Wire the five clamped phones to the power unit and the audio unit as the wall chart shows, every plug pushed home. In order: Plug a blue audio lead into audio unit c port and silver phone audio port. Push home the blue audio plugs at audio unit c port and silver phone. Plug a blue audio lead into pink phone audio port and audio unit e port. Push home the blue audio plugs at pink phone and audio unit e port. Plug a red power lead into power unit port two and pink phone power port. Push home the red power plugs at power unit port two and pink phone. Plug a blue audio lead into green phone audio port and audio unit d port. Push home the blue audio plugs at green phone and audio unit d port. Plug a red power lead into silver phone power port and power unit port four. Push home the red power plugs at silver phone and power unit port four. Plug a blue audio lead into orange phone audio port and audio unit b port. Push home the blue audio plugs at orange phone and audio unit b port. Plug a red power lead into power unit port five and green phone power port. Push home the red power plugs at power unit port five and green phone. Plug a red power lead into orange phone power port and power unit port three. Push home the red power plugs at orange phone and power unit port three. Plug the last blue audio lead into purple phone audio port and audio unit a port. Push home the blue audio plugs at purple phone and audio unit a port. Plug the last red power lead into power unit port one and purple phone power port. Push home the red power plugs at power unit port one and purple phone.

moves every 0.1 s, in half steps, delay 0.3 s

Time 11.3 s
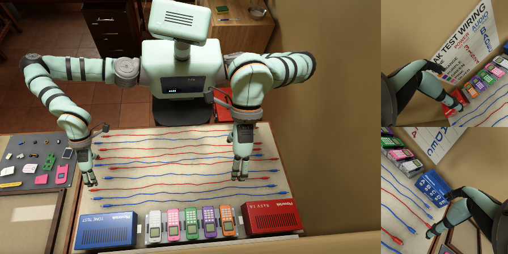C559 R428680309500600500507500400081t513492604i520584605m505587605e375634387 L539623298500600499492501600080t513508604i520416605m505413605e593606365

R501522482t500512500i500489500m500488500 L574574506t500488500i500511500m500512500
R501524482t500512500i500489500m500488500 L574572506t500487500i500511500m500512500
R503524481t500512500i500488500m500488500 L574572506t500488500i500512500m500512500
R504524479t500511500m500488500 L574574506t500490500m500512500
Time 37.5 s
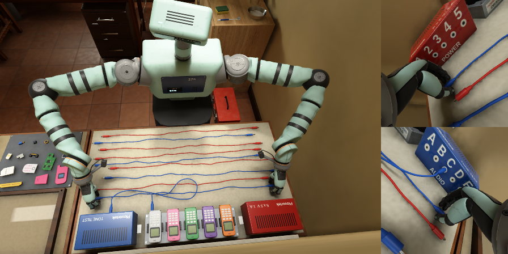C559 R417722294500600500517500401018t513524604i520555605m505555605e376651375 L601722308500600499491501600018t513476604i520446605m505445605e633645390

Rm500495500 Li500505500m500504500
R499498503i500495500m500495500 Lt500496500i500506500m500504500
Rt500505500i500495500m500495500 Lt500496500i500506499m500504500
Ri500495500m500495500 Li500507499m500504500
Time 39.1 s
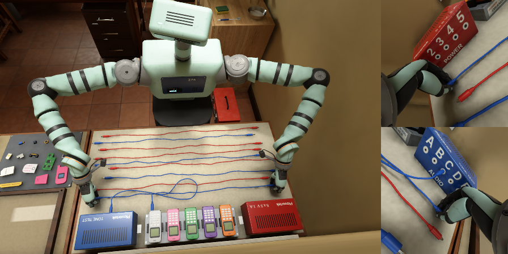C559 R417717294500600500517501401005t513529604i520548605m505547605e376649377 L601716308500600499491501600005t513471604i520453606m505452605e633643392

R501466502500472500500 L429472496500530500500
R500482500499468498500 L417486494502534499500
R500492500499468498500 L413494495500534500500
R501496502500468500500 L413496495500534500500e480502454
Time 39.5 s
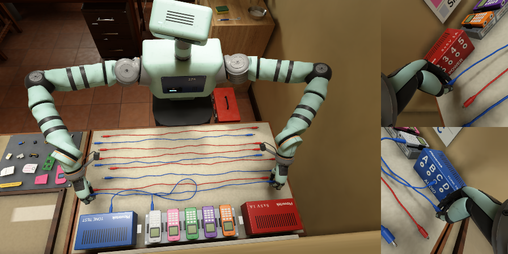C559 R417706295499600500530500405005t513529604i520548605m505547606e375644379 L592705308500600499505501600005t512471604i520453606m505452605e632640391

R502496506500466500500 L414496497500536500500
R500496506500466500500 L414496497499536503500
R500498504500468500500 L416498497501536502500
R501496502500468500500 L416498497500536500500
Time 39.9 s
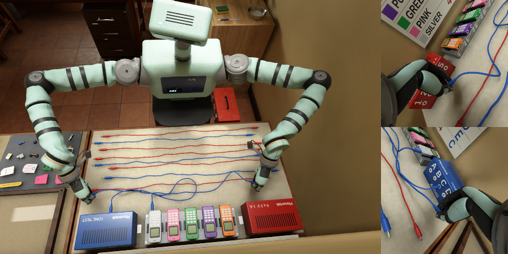C559 R418705295500600500553500415005t513529604i520548605m505547606e375645379 L572705306501600500532500595005t512471604i520453606m505452605e628640381

R501498502500466500500 L414498497498534501500
R502496504500466500500 L414496497499534503500
R502496504500468500500 L416496497501536502500e455506445
R502496504500468500500e507510482 L416496497500536500500
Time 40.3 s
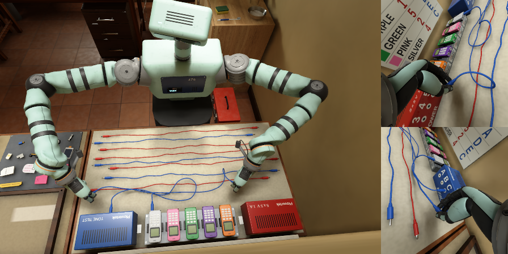C559 R417705295500600500573500431005t513529604i520548605m505547606e376648377 L553705305501600500556500583005t512471604i520453606m505452605e621642370

R502496504500468500500 L416496497500534500500
R502496504498468501500 L416496497499534503500
R502498504500468500500 L416496497499536503500
R502496504500468500500 L417496498500536500500
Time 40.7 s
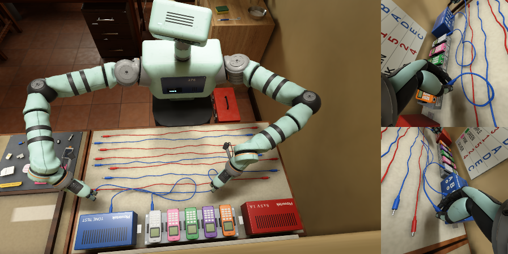C559 R418705295500600500588500452005t513529604i520548605m505547605e377650374 L534705304501600500577499564005t512471604i520453606m505452605e611644359

R502496504500468500500 L416496497500534500500
R502496504500466500500 L416496497498534501500
R503496503501466502500 L417498498498536501500
R504498500501468502500 L418498496499536503500
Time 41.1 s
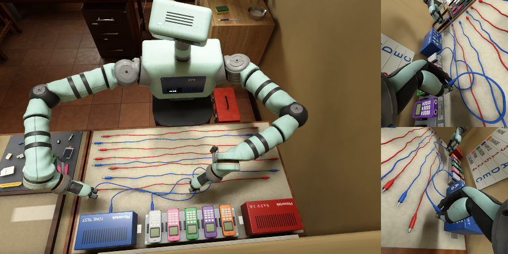C559 R418705296500600500597500476005t513529604i520548605m505547605e379653369 L514704303500600501591499540005t512471604i520453606m505452605e597648348

R504504494500470500500 L423500492499532503500
R505520481500478500500 L443518478498524501500
R506530467500486500500 L469534463498514501500
R506524463 L489528459500506500500
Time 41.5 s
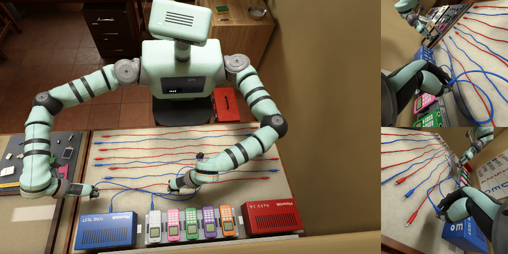C559 R418706295500600500600500501005t513529604i520548605m505547605e383656363 L495705301500600500599500514005t512471604i520453606m505452605e580655341

R506512467499500503500e536530463 L502516464
R504502483 L507506480
hold
hold
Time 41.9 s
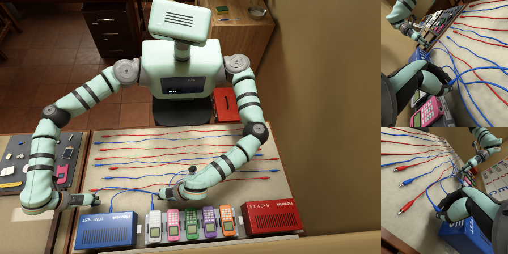C559 R418712286500600501600500507005t513529604i520548605m505547605e390663354 L491711292500600501600500507005t512471604i520453606m505452605e569662340

L502496504498500501500
hold
R503496501
R505496502
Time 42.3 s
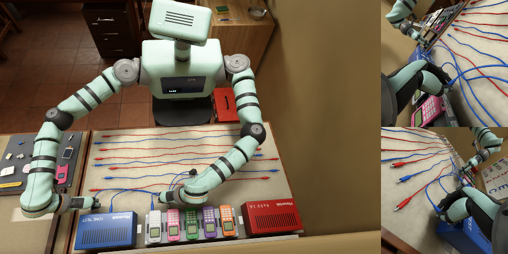C559 R418712286500600500600500507005t513529604i520548605m505547605e391663354 L491711291500600500600500507005t512471604i520453606m505452605e568662340

R503496503
hold
hold
hold
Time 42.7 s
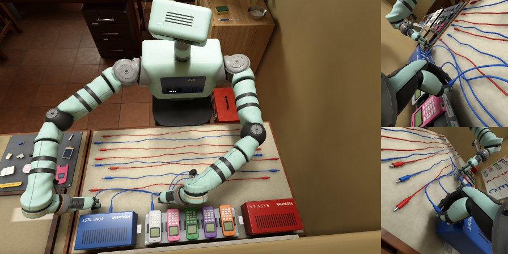C559 R419712286500600500600500507005t513529604i520548605m505547605e391663354 L491712291500600500600500507005t512471604i520453606m505452605e568662340

R502496499498496501500 L504496498500494500500
R502496495498492501500 L505496496501488502500
R504496494500494500500i498493497m499492495e522516480 L507498495501490502500
R504496494500496500500e521518482 L504498494
R501496493e519512483 L503496492500498500500
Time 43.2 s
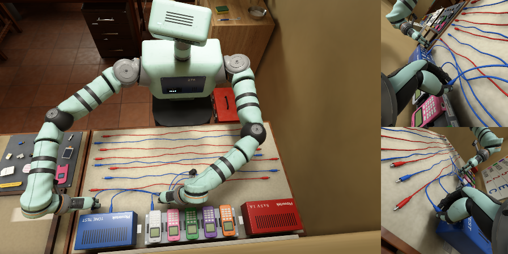C559 R418712285500600499600500509005t513529604i520548605m505547605e392664352 L491711291500600500599500510005t512471604i520453606m505452605e569662340

R501496493e520508485 L501496493
L503496497
hold
hold
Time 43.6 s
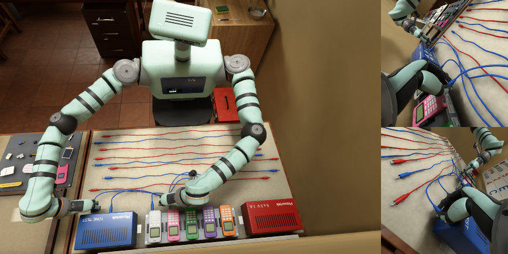C559 R419712283500600500599500512005t513530604i520548605m504547605e395666350 L492712289499600501599501514005t513470604i520453606m505452605e568662340

hold
R502496499
hold
R503496497 L503500497
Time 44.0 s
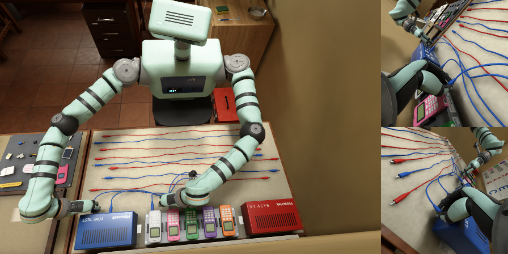C559 R419712283500600500599500512005t513530604i520548605m504547605e396666350 L492711289499600501599501514005t513470604i520453606m505452605e568662340

R502496495 L504500494
R501498493t499514494i499492497e515510489 L506498493
R501498493e515512489 L506500493
L504500494
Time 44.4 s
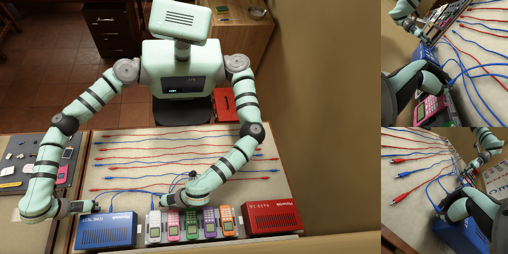C559 R419712283500600500599500512005t514530604i520548605m504547605e396666349 L492711288499600501599501514005t513470604i520453606m505452605e567662340

hold
hold
hold
R503498501t499507498i499496499m500496499 L502498499t501492498i499504499m500503499
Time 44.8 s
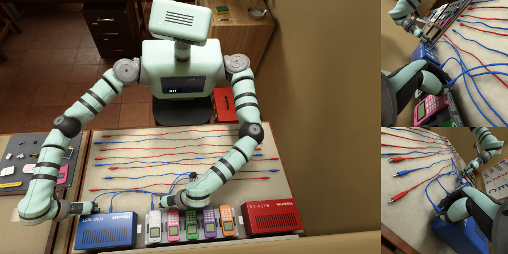C559 R419712282500600500599500512005t514530604i521548605m504547605e397668348 L492712287499600501599501514005t513470604i520453606m505452605e567662340

R502496504t500501500i500500501m500499500 L501496502t499500500i500501500m500501500
Rt500499500i500501500m500501500 Lt500501500i500499500m500499500
R502498504497502499500t500499500i500502500m500502500 L501498502497500499500t500501500i500499500m500498500
R501498508488502498500t500498499i500502499m500502499 L503498507488500498500t500502500i500498500m500497500
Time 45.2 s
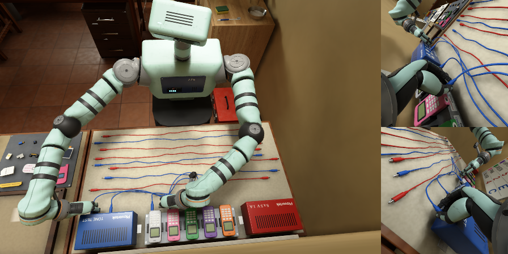C559 R419712282500600500599500512006t513529604i521548605m504547605e397668349 L492712287499600501599501514006t513471604i520452606m505452605e567662340

R499498513478500499500t500498500i500503500m500503500 L501496513479502496500t500502500i500497500m500497500e522484501
R501496517471500497500t500498500 L501496517470502495500t500503500i500497500
R500496520465502495500t500499500i500502500m500503500 L501498519466502497500t500502500i500495500m500498500
R500498520465502495500t499499500i500502500 L501498519464504498500i500497499
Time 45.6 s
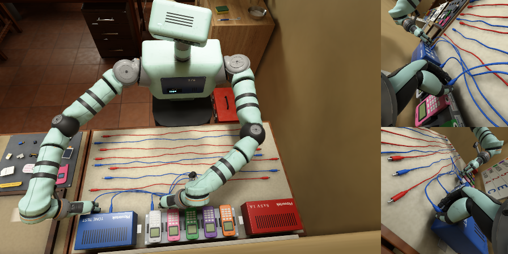C559 R419712282500600493599500511010t514527604i521550605m504550605e392669354 L492712287501600495599500514011t513473605i520450606m505449605e570660340

R501500517465502495500m501502500 L501500517464504496500
R501500517465502495500 L501500517465504495500m500499500
R501500517464502496500i499501500 L501500517465504495500
R501500517464500496500 L501500517464504496500
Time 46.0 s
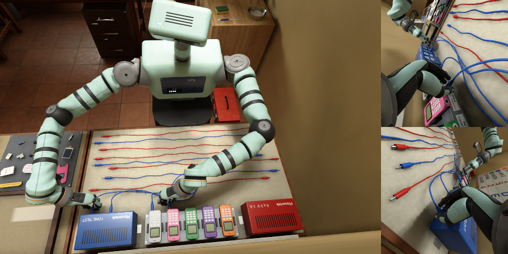C559 R418712285503595468600500510015t513526604i521553605m504553605e381672367 L492712290503595468599501511016t513475604i520446605m505447605e577656341

R501500517466500497500t500499500m500501500 L501500517464502498500
R500500515471502497500 L502500514469502498500
R500498511477502497500 L502500510475502498500
R500498506486500497500 L500498506486502497500
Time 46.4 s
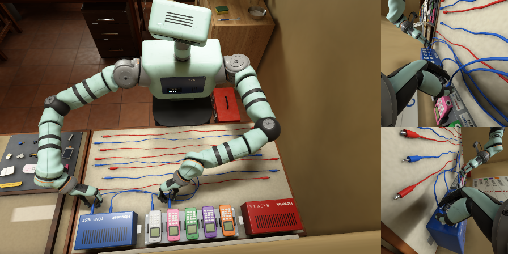C559 R418712288505582443600500509016t513525604i520554605m505553605e375675380 L492712293505583444600500509016t513475604i520446605m505446605e581658342

hold
hold
L503498501498500501500
hold
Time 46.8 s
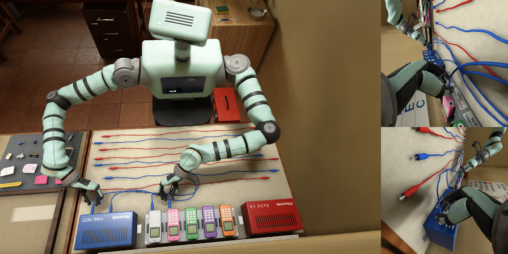C559 R418712289505573432600500508017t513525604i520554605m505554605e374677385 L491712294505573432600500507016t513475605i520446605m505446605e582662342

hold
hold
hold
L503496503
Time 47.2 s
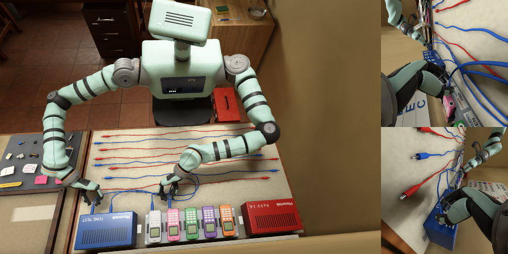C559 R418712289505573432600500508017t513525604i520554605m505554605e374677385 L491712294505573432600500507016t513475605i520446605m505446605e582663342

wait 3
R502498504t500503500i500495500m500496500 L502500504t500495500i500504500m500505500
R503500503501502502500 L502502504502498499500
R503500503t500503500i500495500m500496500 L502502504t500495500i500504500m500505500
R501498502500500500500t500503501i500495500m500496501 L502498504500500500500t499495500i500505500m500505500
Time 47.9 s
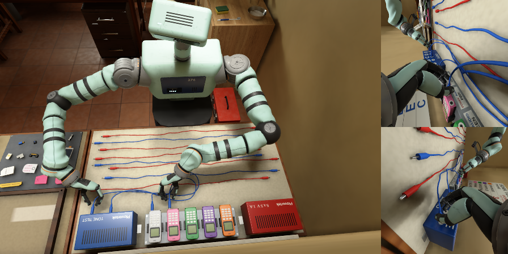C559 R418712289505573432600500508017t513525604i520554605m505554605e374677385 L492712294505573432600500507016t513475605i520446605m505446605e582663342

Ri500495500m500496500 Lt499496500m500505500
Rt500504500i500494500m500495500 Lt500495500i500505500m500505500
Rt500506500i500495500m500494500 Lt500499500i500505500m500501500
Rt500506500i500495499 Li500505500
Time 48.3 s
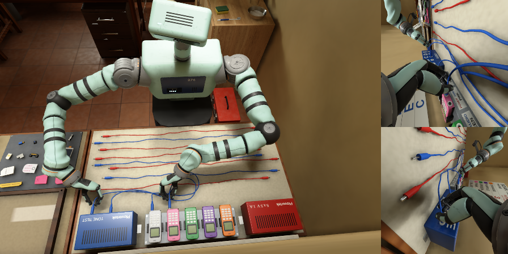C559 R418713289505573432600500507008t513528605i520548606m505549606e374677385 L492713294505573432600500508004t513469605i520452605m505452605e582663342

Rt500501499i500494498m500499499 Lt500500499i500505499m500500499
Rt500509497i499494498m500495497 Li500506498
R502498499m500494497 L501498497t500493498i499502499m500503499
R503496497t500511497i498495498 L502498495t501489497i498503499m500505498
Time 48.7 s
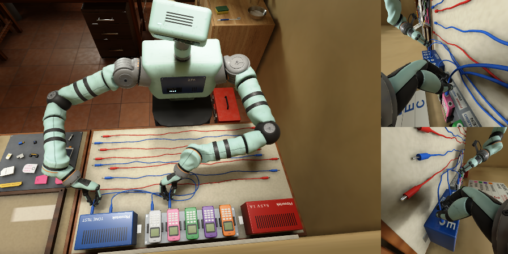C559 R418713289505573432600500507000t513531605i520543606m505545606e374677385 L492713294505573432600500508001t513469605i521456606m505453606e582663342

R502496495t500512496 L504496494i498502499
R501498493t500513496i498495498m499493497 L505498491t500489497m499505498
Rt500514496 L504498490t500491497
Rt500515495i498494498 Lt500490497
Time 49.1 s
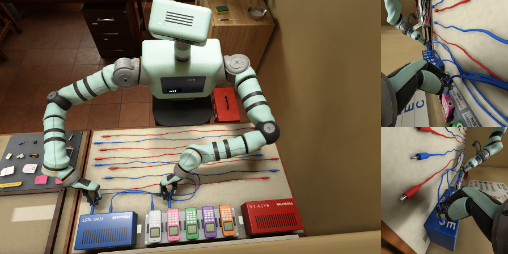C559 R418713289505573432600500507000t513531605i520540605m506545606e375678384 L492713294505573432600500508000t513467605i520458605m506454605e582663342

Rt501515494m499492496 L505500491t500489496i498505498m499506497
Rt501517494i497492497m498491496 Lt500488496m500507497
Rt501518493m498490495 Lt500487495i498506498m500508496
Lt501486495
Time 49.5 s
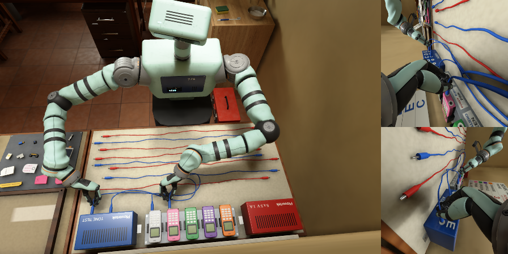C559 R418713289505573432600500507000t514532605i521541605m506545606e375678384 L492713294505574432600500507000t514467605i520458605m505453606e582663342

Lt501485494i498507497m499509496
R501498493 Lt501484494i498508497
R502498488 L506500489
R503498486 L509500485
